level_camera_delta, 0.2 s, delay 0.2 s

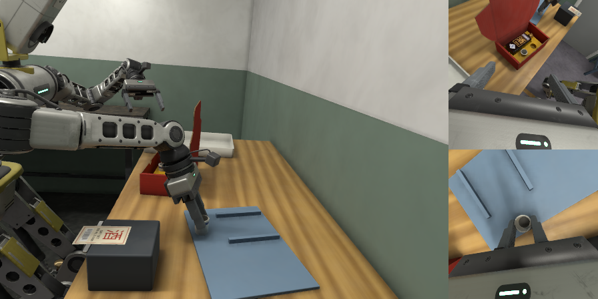R -26 368 654, 41 91 -4, -7 -1 -100, 31. L -269 208 1152, 44 62 -65, -83 0 -56, 110. Base. Camera 411, 2 29 96, 100 -7 0

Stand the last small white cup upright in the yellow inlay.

R485448520500499500490 B500500500
